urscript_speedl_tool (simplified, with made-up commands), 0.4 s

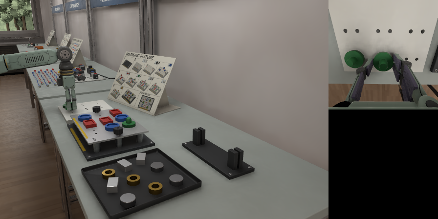R -461 395 1289, 0 100 0, 48 0 -88, 50. Base. Camera 1305, 0 31 95, 100 0 0

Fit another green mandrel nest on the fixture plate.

speedl(in_tool([0.024, 0.085, -0.160, 0.00, 0.00, 0.00]), a=5)
rq_move(170)
set_base([0.000, 0.000, 0.000])
